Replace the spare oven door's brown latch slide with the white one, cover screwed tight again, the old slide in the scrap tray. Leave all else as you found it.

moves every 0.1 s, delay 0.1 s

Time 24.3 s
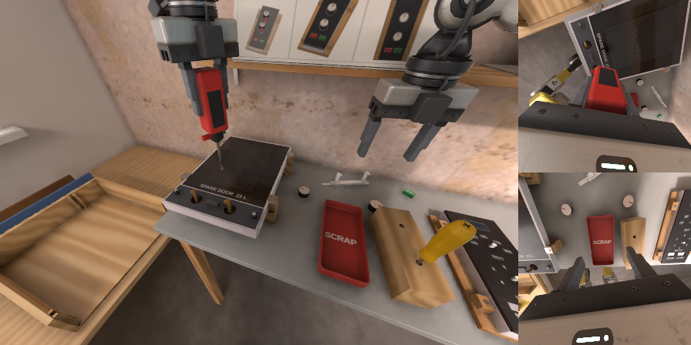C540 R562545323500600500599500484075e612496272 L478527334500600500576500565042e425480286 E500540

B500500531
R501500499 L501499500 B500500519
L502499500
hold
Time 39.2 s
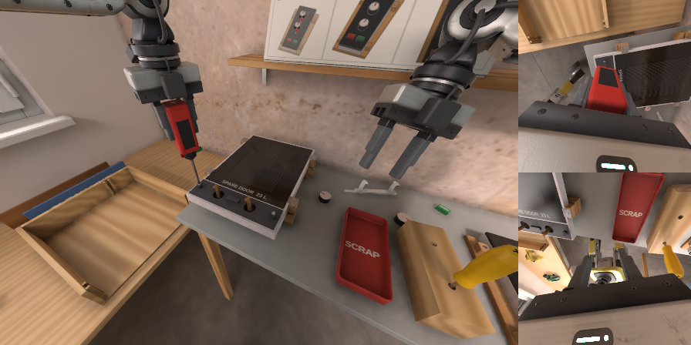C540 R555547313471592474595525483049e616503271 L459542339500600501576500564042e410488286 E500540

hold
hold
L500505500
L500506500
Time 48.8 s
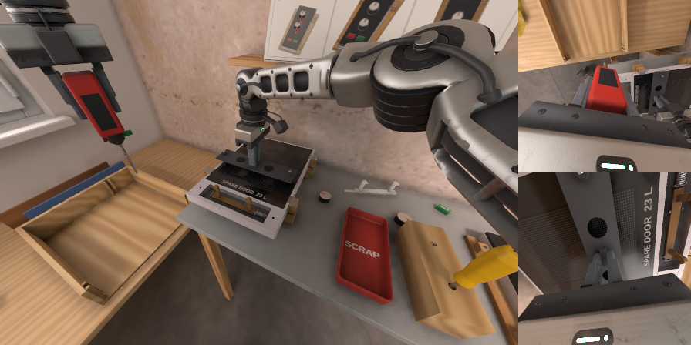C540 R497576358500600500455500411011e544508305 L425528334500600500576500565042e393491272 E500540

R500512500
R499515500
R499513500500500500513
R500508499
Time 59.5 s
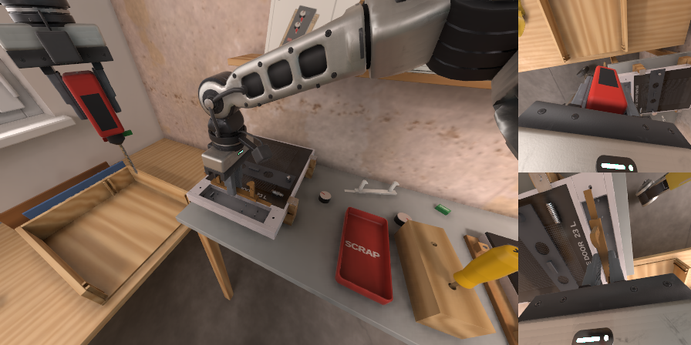C540 R488571326500600500451500413015e550491299 L425529334500600500576500565042e393491272 E500540

R560495485499535500500
R562499484499535500500
R563500484499534500500e557495481
R563501484499534499500e566511484
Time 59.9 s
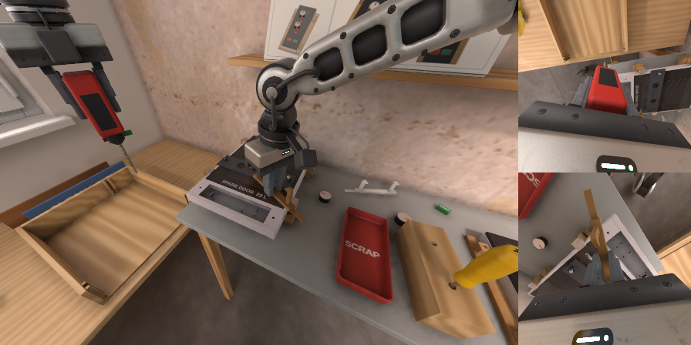C540 R508567321499600500419500441015e569480290 L425528334500600500576500565042e393491272 E500540

R563502485500535499500e570523481
R563505485500535499500e569533477
R562510485499534499500e566542473
R561515485499533499500e560550469
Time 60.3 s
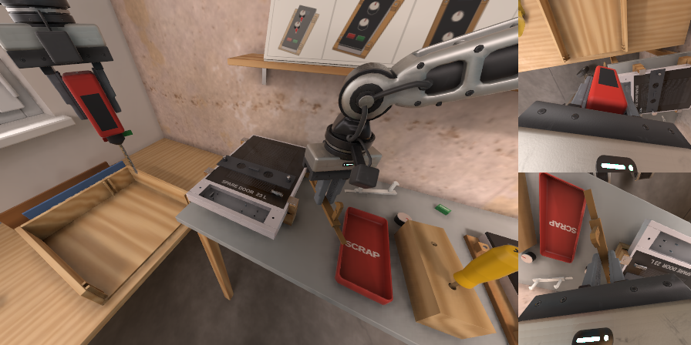C540 R535568314499600500401499488015e599489281 L425529334500600500576500565042e393491272 E500540

R559518486500532499500e551551463
R548521489500526499500e537543466
R531522493500517499500e519528479
R515517497500508499500e508516491
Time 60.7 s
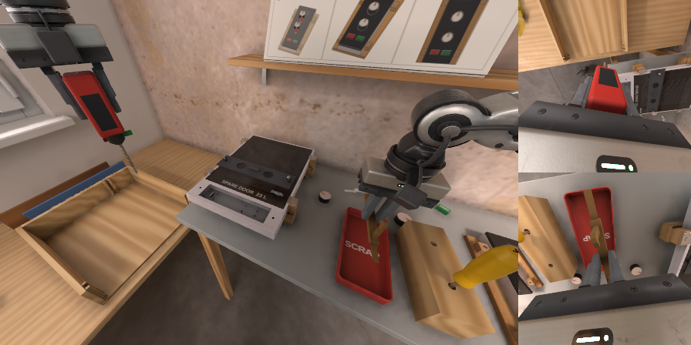C540 R562576307499600500408499539015e621509266 L425528334500600500576500565042e393491272 E500540

R505509499e502507498
Re500502500
hold
hold
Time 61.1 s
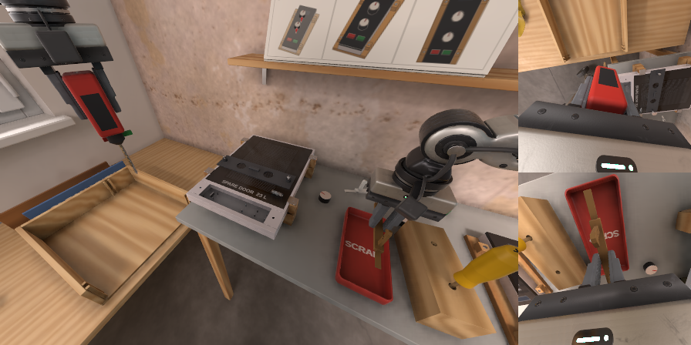C540 R566580307500600500411500545015e623513264 L425528334500600500576500565042e393491272 E500540

hold
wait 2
R500511501
R501523501
R501529501e499513507
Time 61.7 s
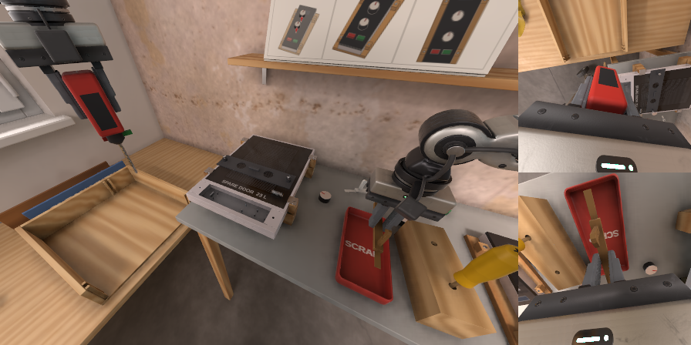C540 R566582307500600500411500545015e623513264 L425528334500600500576500565042e393491272 E500540

R500529500500499500500e499514507
R500527500e499512506
R500523500
R500520500
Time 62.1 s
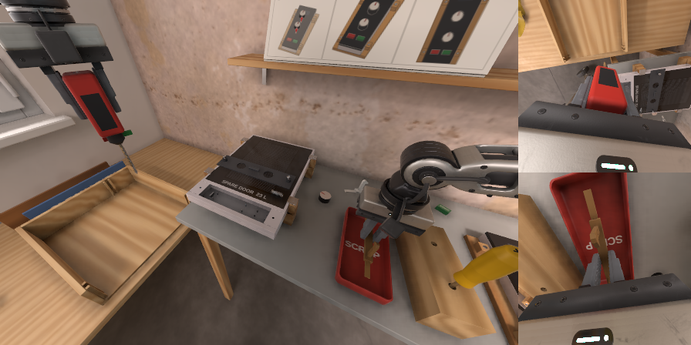C540 R566593307500600500410500545015e623519267 L425528334500600500576500565042e393491272 E500540

R500518500500500500513
R501511500
hold
hold
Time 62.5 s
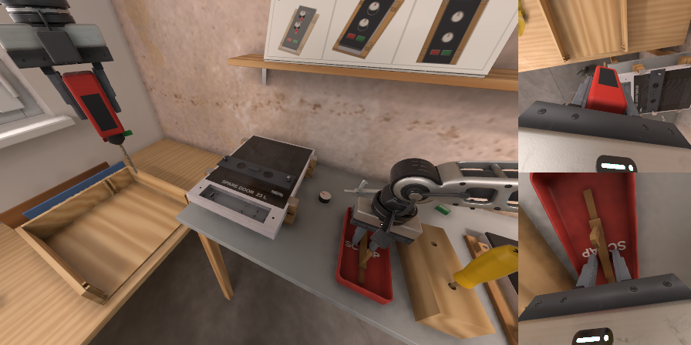C540 R566601307500600500410500544028e622521269 L425529334500600500576500565042e393491272 E500540

hold
hold
R500489500
R500477500
R501467501
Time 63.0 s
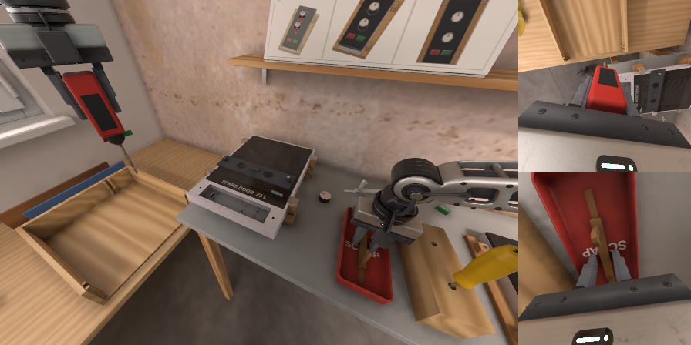C540 R566601307500600500410500544028e622521268 L425529334500600500576500565042e393491272 E500540

R504465505500503500503
R513474516500514500500
R523488527500526500500
R530499535500533500500
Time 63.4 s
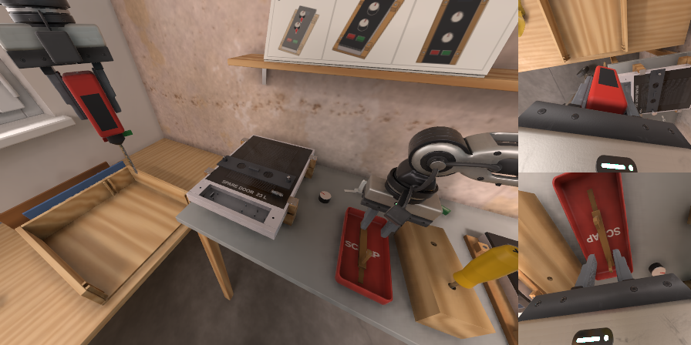C540 R569587310500600500415500552031e624518265 L425529334500600500576500565042e393491272 E500540

R533505539499536500503
R533506541500536500500
R531506541500535500500
R527505539501531500500e489497519
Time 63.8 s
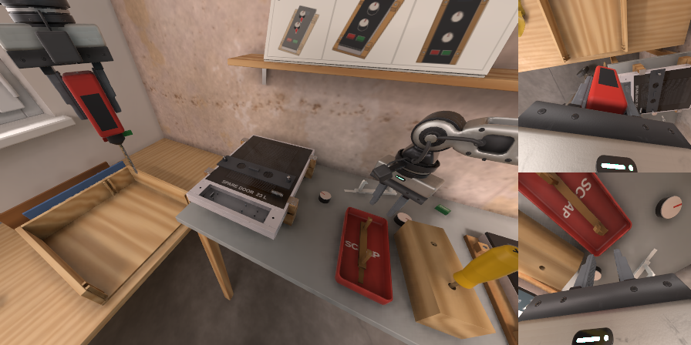C540 R582588326500600499452500587034e622519268 L425529334500600500576500565042e393491272 E500540

R523505538501525499500
R520504538501521499500
R517504537500519500500
R514503532500515500500
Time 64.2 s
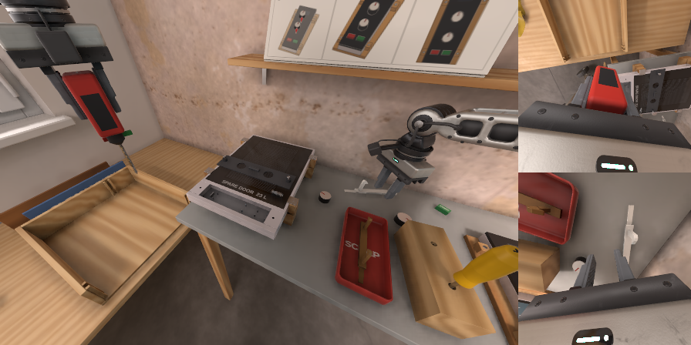C540 R592589341500600500486500599034e617518277 L425528334500600500576500565042e393491272 E500540

R510502524501511500500
R505501513
R502500504
hold
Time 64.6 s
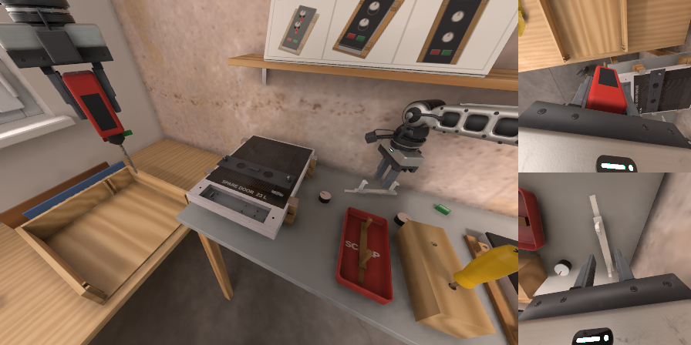C540 R597591354499600500507500600034e611520284 L425528334500600500576500565042e393491272 E500540

hold
hold
R500500500500501500500
hold
hold
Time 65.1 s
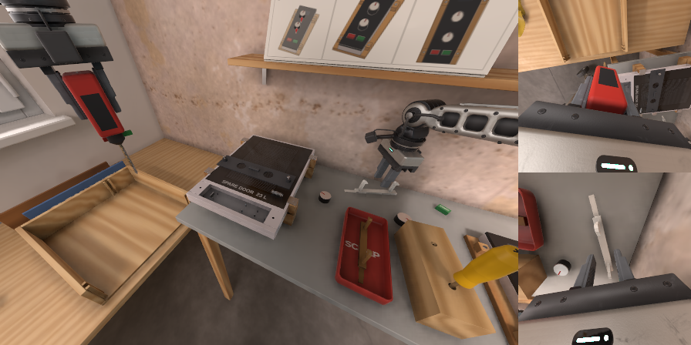C540 R597591354500600500507500600034e611520284 L425528334500600500576500565042e393491272 E500540

hold
R500508499
R499515499
R500519499
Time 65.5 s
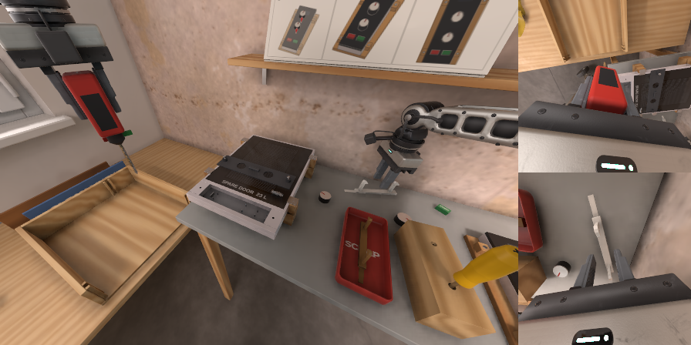C540 R597593353500600500508500600034e611520285 L425528334500600500576500565042e393491272 E500540

R500519500
R500519500
R500516500
R500509500
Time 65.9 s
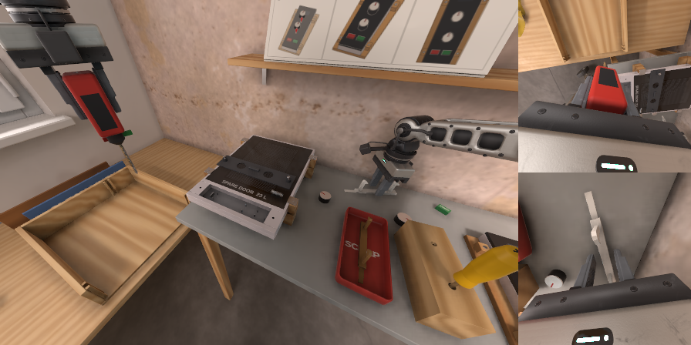C540 R597601353500600500507500600034e610524286 L425528334500600500576500565042e393491272 E500540

hold
hold
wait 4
R500500500500500499466
hold
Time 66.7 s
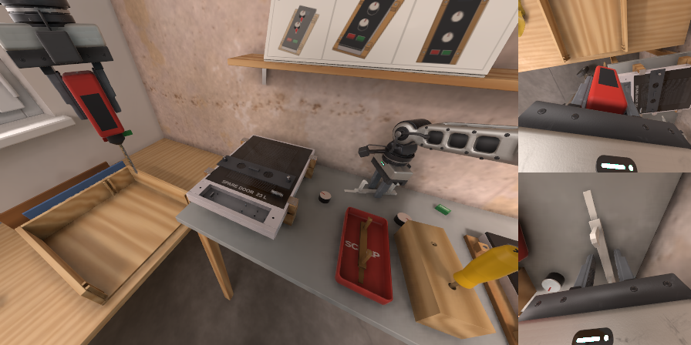C540 R597602353500600500507500600034e610525286 L425528334500600500576500565042e393491272 E500540

hold
hold
hold
hold
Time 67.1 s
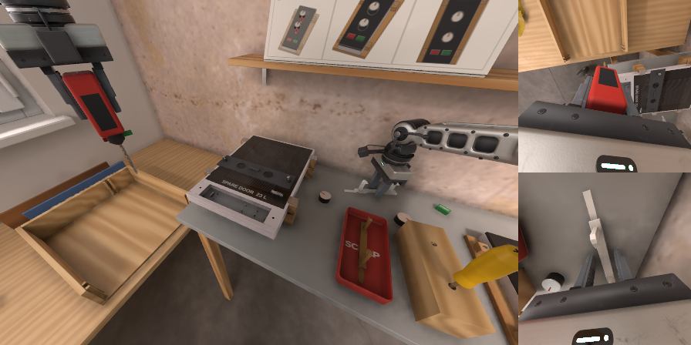C540 R597602353501600500508500600034e610525286 L425528334500600500576500565042e393491272 E500540

hold
hold
R500493499
R500482499
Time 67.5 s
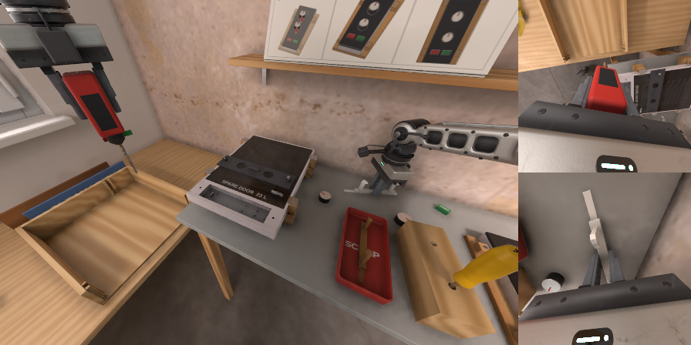C540 R597602353501600500507500600015e610525286 L425528334500600500576500565042e393491272 E500540

R495475495500498500500
R485473486500495500500
R476478477500493500500e510485486
R469485471499491500500e509487486
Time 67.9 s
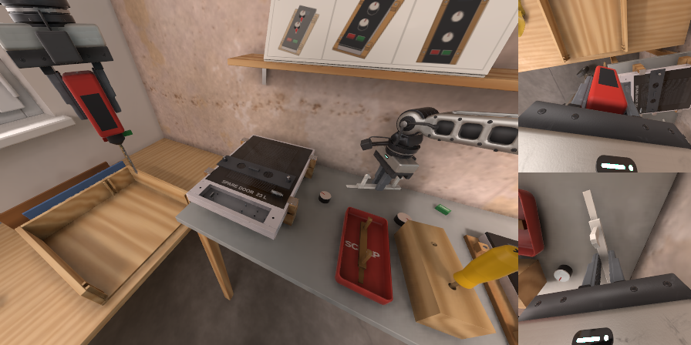C540 R594593351501600500504500600015e612520283 L425529334500600500576500565042e393491272 E500540

R463488468499486501500e507491489
R460486469499478501500
R456481471499470500500
R452477474499462500500
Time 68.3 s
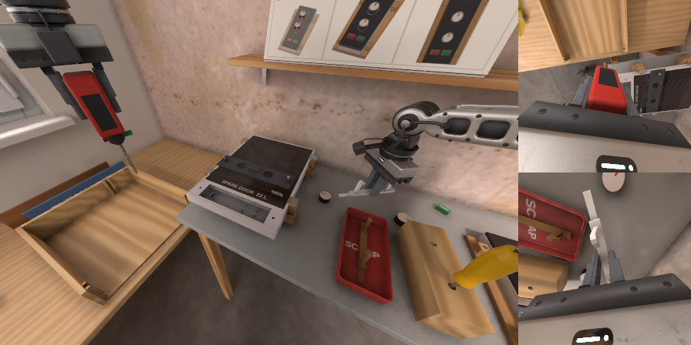C540 R579587338500600500482500598015e616516278 L425529334500600500576500565042e393491272 E500540

R449477476500458500500
R448480479500457500500
R447485483499457500500e478486520
R446489486499457500500
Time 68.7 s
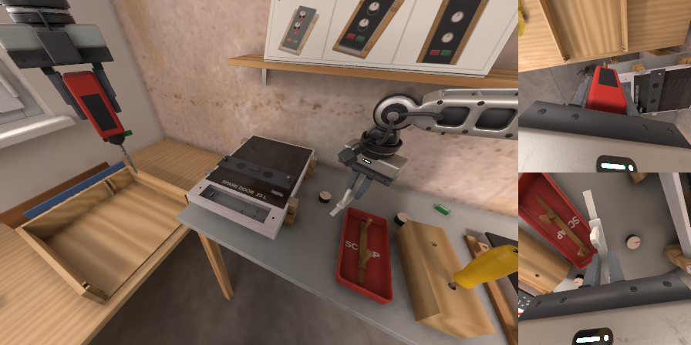C540 R558577328501600501430500572015e612512281 L425529334500600500576500565042e393491272 E500540

R446492487500457501500
R446493487500458501500
R446494490500458500500
R446495493500458500500
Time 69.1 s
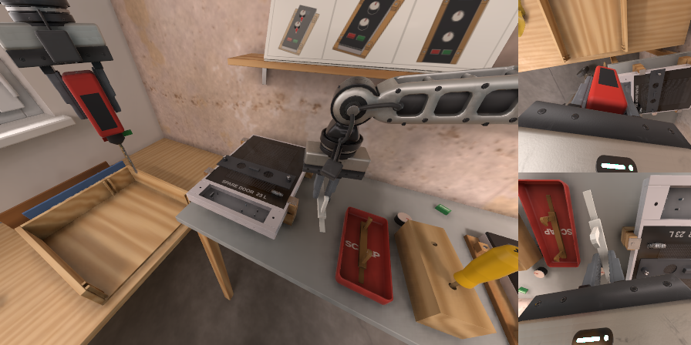C540 R534573322500600500401500515015e599507292 L425528334500600500576500565042e393491272 E500540

R444498498499458501500e455498523
R442501504500457501500
R440503509500457500500
R440504513500458500500
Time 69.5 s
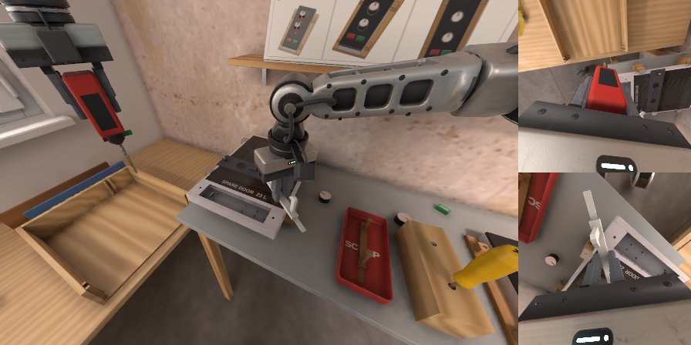C540 R510572321501600500412500453015e579507302 L425528334500600500576500565042e393491272 E500540

R447507513501463501500
R460512511501471501500
R475515508501482501500
R488519504500492501500
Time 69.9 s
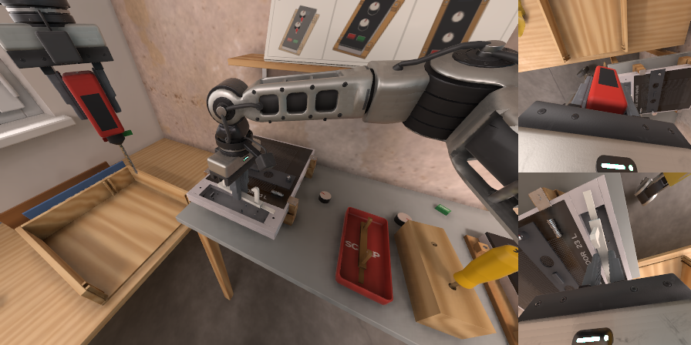C540 R488576325501600499449500414015e557513307 L425529334500600500576500565042e393491272 E500540

R497516502
R500508501
hold
hold
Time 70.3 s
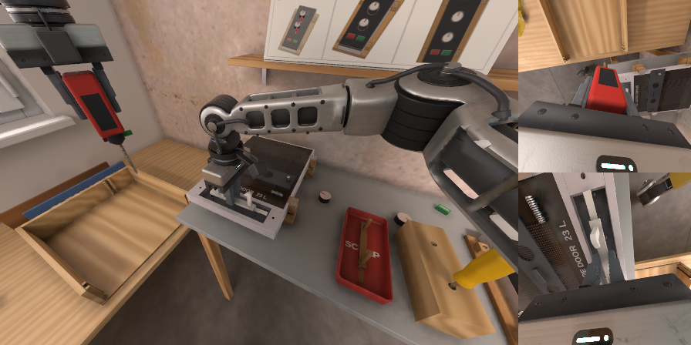C540 R484582326500600499455499410015e553516308 L425529334500600500576500565042e393491272 E500540

hold
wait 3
R500501500501500500500
R500503500
R500505500
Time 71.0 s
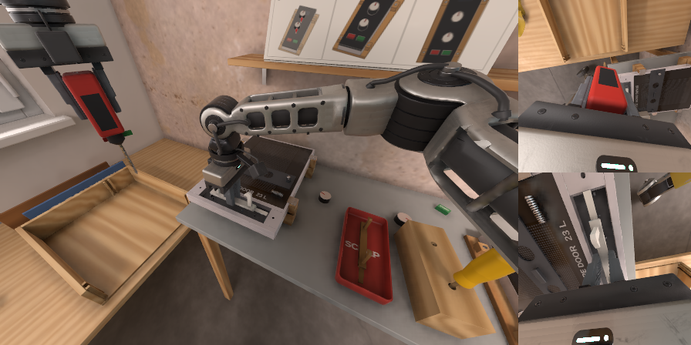C540 R484582326500600500455500411015e553516308 L425529334500600500576500565042e393491272 E500540

R500506500
R500506500
R500505499
R500505499
